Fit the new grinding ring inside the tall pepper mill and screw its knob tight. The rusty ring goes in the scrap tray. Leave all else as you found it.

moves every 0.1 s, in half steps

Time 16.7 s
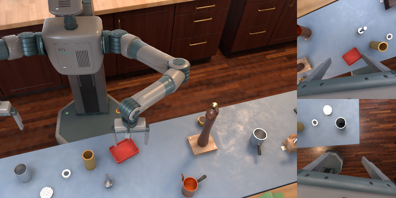C552 R347804438500600500400500492128e276749484 L491809424500600500400500492128e544754490

R500498502 L500498502
L500488502
L500472502
L500438502
L500404502
L500374502e472438497
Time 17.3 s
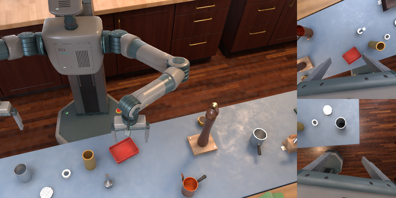C552 R347804438500600500400500492128e276749484 L491804424500600500400500492128e543751490

L499358504e464410506
L499350504e457392513
L499348504e448376521
L499348504e441380522
L500352502e435384523
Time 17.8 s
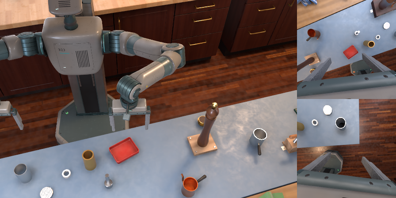C552 R347804438500600500400500492128e276749484 L491773424500600500400500492128e535731493

L502370502e438404518
L502398502e447424515
L502434502e462450510
Le475472504
L502486502
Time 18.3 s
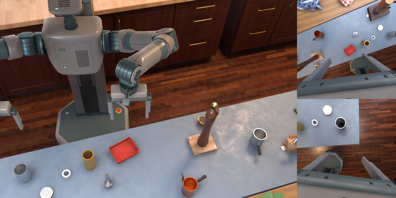C552 R347804438500600500400500492128e276749483 L491754424500600500400500492128e526716496

hold
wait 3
L501498504
L501496506
hold
hold
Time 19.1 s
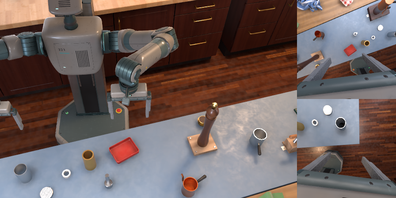C552 R347804438500600500400500492128e276749484 L491754424500600500400500492128e526715497

hold
hold
hold
B500505502
B500513506
B499522510
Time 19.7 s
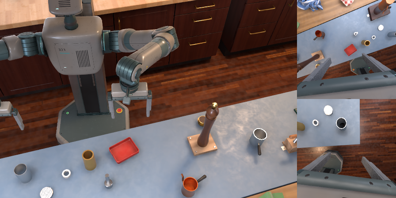C552 R349805438501600500400501491128e278749483 L493753425501600500400501491128e529715498

B499531515
B499540519
B498547522
B497554525
B497560528
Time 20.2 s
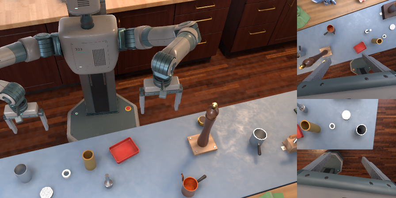C552 R380805437500600500401500484128e306749477 L525754434500600500401500484128e555715509

B497565531
B497569533
B497572534
B497574535
B496574535
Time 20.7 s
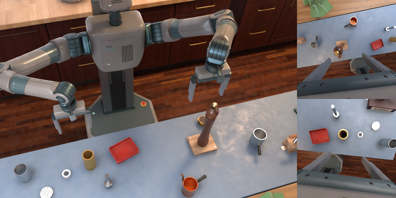C552 R432805440500600500404500473128e353749471 L576754454500600500404500473128e597715532

B496574535
B496573534
B496570534
B497566532
B497562529
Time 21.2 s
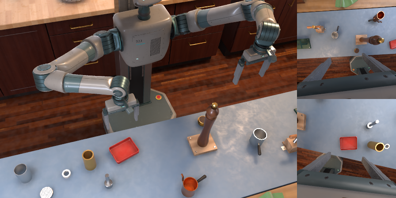C552 R485804450500600500408500462128e403749471 L627754481500600500408500461128e637715561

B498556526
B498549523
B499542520
B499534516
B499525512
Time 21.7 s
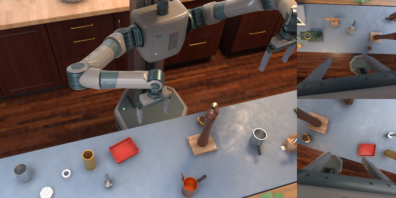C552 R519804460500600500411500455128e435749474 L658754502500600500411500454128e661715582

B499516508
B500508504
hold
hold
hold
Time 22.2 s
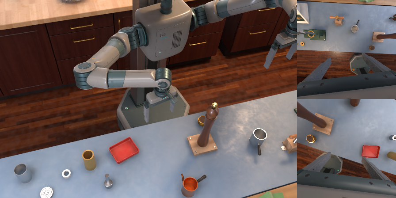C552 R524805461500600500412500453128e441749474 L662754505500600500412500453128e666715586

hold
hold
R502490500500514500460 L491510494498504502460
R505480495500532500460 L479526482495508503460
R512460488500564502460 L458554464493516507460
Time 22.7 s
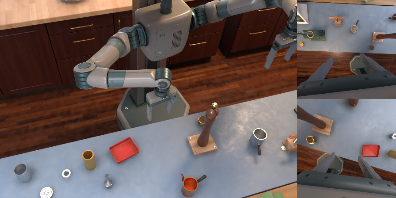C552 R525804461500600500409500458088e441748474 L661755505499600499411499454098e666716586

R523440484498592502462e538454501 L440576447488522510487
R538424482497618504500e553440501 L426594436483530513500
R550416482498632502500e564430503 L417602431479536517500
R561414486498640502500e577428503 L411604430476542520500
R573412488498642502500e588422507 L407606431472546521500
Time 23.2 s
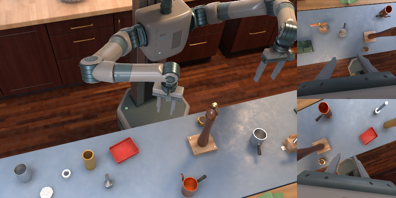C552 R532790457499600500405499532050e451737475 L648773492490599490404488474085e670725581

R587414493498642502500e600420511 L403604430468550523500
R598412495496644501500e611418517 L398602431463552524500
R610414499496644499500e620420523 L396600433457556525500
R618416500496644499500e629424529 L394598435451560526500
R620422501496644499500e634430534 L391596436443562526500
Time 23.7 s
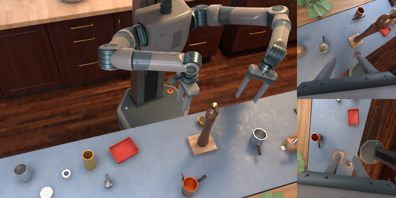C552 R551773456498600501475499597050e472721479 L628793478469592474405472514085e676742576

R620428499496642499500e637440538 L389592438437564525500
R614438496496642499500e633450542 L387590440427564524500
R607450490496642497500 L384586443419564522500
R596466486496640497500 L389578448415558522500
R584480482496630497500 L398568454416550518500e501678494
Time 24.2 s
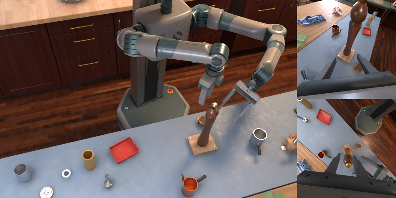C552 R574762455499600501566500575050e497711487 L606812466441568456427478565085e681771573

R562494482496606497500 L421550466430538514500e493648495
R541500485496578497500 L443534476448524509500e490612498
R520502491498546498500 L468516488468514507500e490570496
L483506495
L492500499
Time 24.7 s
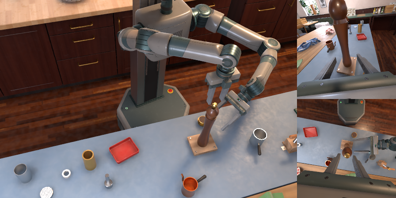C552 R583761452500600501595500533050e508710490 L595819461428547449441499581085e680791572

hold
hold
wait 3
R495498503 L496498501
R495498505
hold
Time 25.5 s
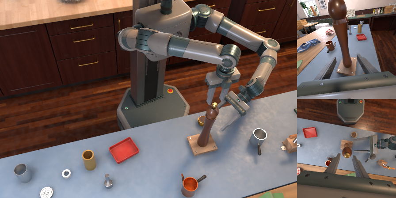C552 R583761452500600501595499531050e508710490 L595819461428546449442499581085e680792572

R495496503
hold
hold
hold
R498504502500514500490 L489498494498500500481
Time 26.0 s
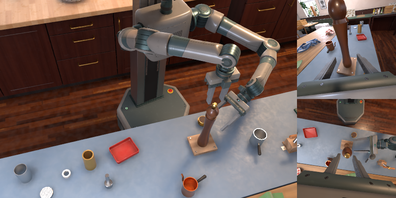C552 R583761452500600501595499531050e507710490 L595819461428546449442499581085e680792572

R500512502500534502500 L476496486
R500524502500568502500 L455496468
R502534500500598502500e510494510 L437494452
R500542500498620500500 L425492442
R502542500498624500500 L421492441500498498500e446482424
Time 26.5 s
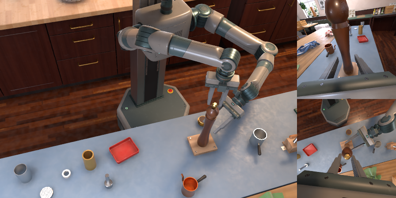C552 R583767452500600500597500477040e508709491 L585818453427546449442500582066e675792564

R502534500498606500500e510500502 L433492452e452484437
R502526502500580500500e510512492 L449494465e464488453
R500514502500548500500e506514487 Le478498474
R500508502500524500474 L485498491498500500462
hold
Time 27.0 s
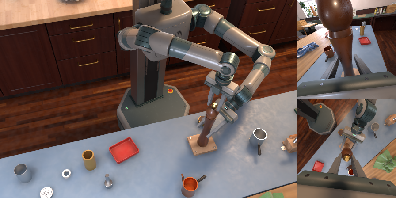C552 R584772451500600500578500437024e508709491 L577818447428546448442500581045e668789556

hold
hold
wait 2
R497498504500454500500
R497498504500408500500
R497498504500368500500
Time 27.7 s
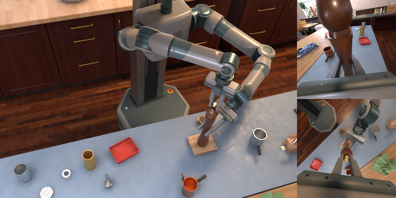C552 R584772451500600500587500451024e507710490 L577818447428546448442501581039e668789555

R497498504500352500500
R497498504500346500500
R497498504500346500500e501534474
R497498504500346500500
R497498504502346500500
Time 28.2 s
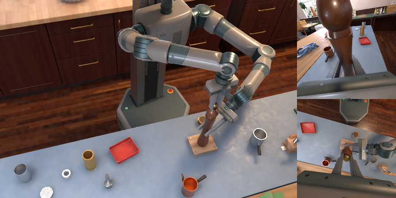C552 R584772451500600499587500549024e505716485 L577818447428546448442501581039e668789555

R497498504500346500500
R497498504500346500500
R495498503500346500500e505532481
R495498503502348500500
R495498503500348500500
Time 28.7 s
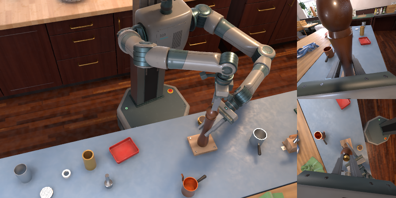C552 R584771451501600499501501600024e505722481 L577818447428546448442501581039e668789555

R495498503500348500500
R495498503500348500500e511528484
R495498503500348502500
R497498504500348500500
R497498504500346500500
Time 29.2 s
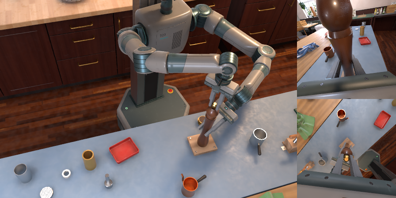C552 R584771452501600500414501552024e505727478 L577818447428546448442501581039e668789555

R497498504500348500500
R497498504500348500500e514520492
R498498502500348500500
R498498502500354500500
R497498504500394500500
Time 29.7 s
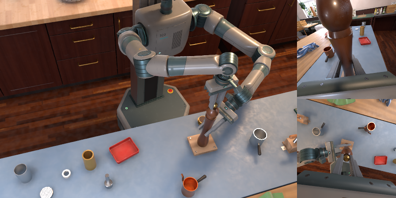C552 R584771452500600500412501453024e506731476 L577818447428546448442501581039e668789555

R497498504500438500512
hold
hold
hold
hold
hold
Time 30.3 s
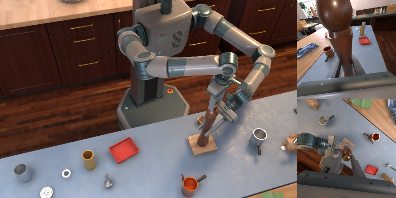C552 R584771452500600501428501431036e506732476 L577818447428546448442501581039e668789555

hold
R498498502500546500500e504478511
R498498502500592502500
R498496502500630502500
R500498502500644500500e506476513
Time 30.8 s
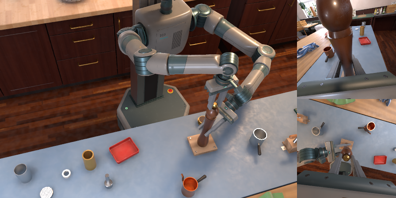C552 R584771452499600501404500471036e506728477 L577818447428546448442501581039e668789555

R500498502500648500500
R498498502500648500500
R498498502500648500500
R498498502500650500500e506478513
R498498502500650502500
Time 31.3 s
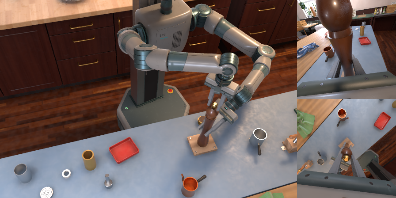C552 R584772452500600501425499566036e506724480 L577818447428546448442501581039e668789555

R500496502500650500500
R500496502498648500500
R500498502498648500500e507476517
R498498502500650500500
R498498502500650500500
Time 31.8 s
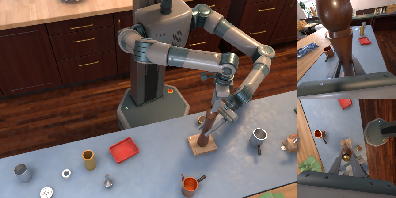C552 R584771451500600501517499599036e506718484 L577818447428546448442501581039e668789555

R498498502500646500500
R498498502500640502500
R498498502500640502500
R500498502500644500500
R500498502498648500500
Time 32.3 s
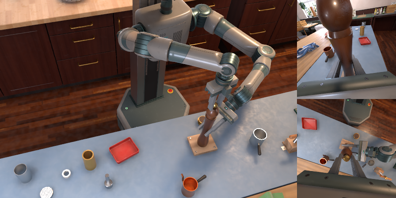C552 R584771451500600501592499540036e507713487 L577818447428546448442501581039e668789555

R500498502498648500500
R498498502500648500500
R498496502500648500500e521476528
R498498502500650500500
R498496502500650502500
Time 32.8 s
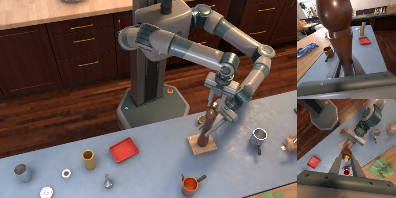C552 R584771451500600500582500443036e508708493 L577818447428546448442501581039e668789555

R498498502500650500500
R498496502500646500500
R498498502500612500500
R498498502500568500500
hold
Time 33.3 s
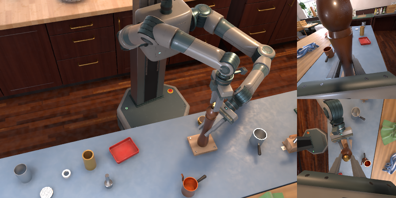C552 R584771451500600500518500402036e512703498 L577818447428546448442501581039e668789555

R498498502500508500478
R498498502
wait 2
R498498502498498500500
R498498502498462500500
R498498502498418500500
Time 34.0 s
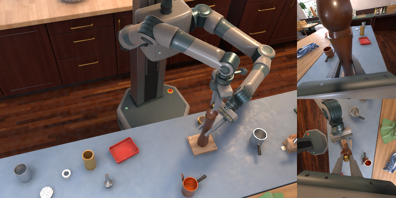C552 R584771452500600500519500402024e512703498 L577818447428546448442501581039e668789555

R498498500500378500500
R498498500500358500500
R498498500500350500500
R498498502500348500500
R498498500500348498500
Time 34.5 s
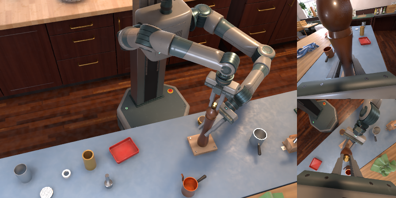C552 R584771452500600500589500455024e508709491 L577818447428546448442501581039e668789555

R498498500500348498500
R500498500500348498500e499534471
R500498500500348498500
R500498500500348498500
R500498500500348498500
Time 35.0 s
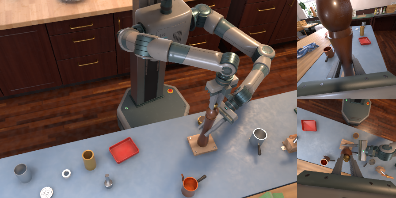C552 R584771452500600500584500555024e507715486 L577818447428546448442501581039e668789555

R500498500500348498500
R500498502500348498500e503532480
R500498502500348498500
R500498502500348498500
R500498502500348498500
